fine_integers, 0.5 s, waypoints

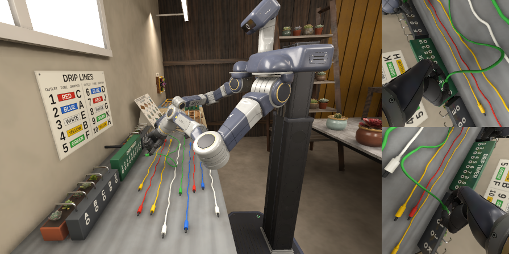R 584 -244 85, 53 -51 -68, 38 86 -35, 2, tips 18 35 107, 19 58 108, 6 45 63, -10 43 56, -22 42 51. L 576 86 85, 52 51 -68, -41 85 32, 1, tips 18 -35 107, 18 -58 109, 7 -45 63, -10 -43 56, -22 -42 51. Base. Camera 347 846 458, 3 -95 -30, -100 -2 -4
58439,-24405,8491,3236,23857,-6229,152,1792,3475,10662,1871,5780,10786,624,4473,6265,-1010,4327,5567,-2199,4203,5086,57564,8614,8505,-3758,23755,6020,127,1787,-3514,10685,1845,-5819,10852,663,-4462,6287,-1002,-4324,5580,-2194,-4213,5102,0,0,0

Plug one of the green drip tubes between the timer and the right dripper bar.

61377,-21163,6809,12,23996,-3071,0,2067,5503,9406,2280,3949,9455,625,4475,6257,-1003,4288,5562,-2150,4163,5103,60521,2954,7416,-454,23919,2770,0,2036,-5627,9276,2285,-3803,9426,663,-4464,6279,-1007,-4292,5565,-2126,-4129,5065,-3,-5,-1
